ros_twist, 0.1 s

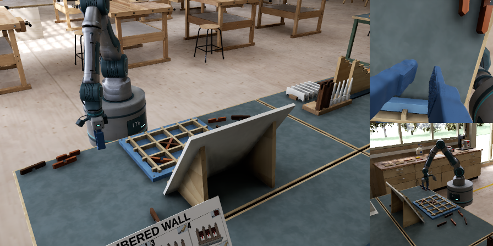R 262 -350 65, 0 2 -100, -84 55 1, 24. Base. Camera 1267 -1145 825, -50 72 -47, 82 57 0

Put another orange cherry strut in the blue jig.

twist: {linear: {x: -0.168, y: -0.188, z: 0.000}, angular: {x: 0.01, y: 0.04, z: 0.53}}
gripper: {position: 0.024}
cmd_vel: {linear: {x: 0.000, y: 0.000}, angular: {z: 0.00}}
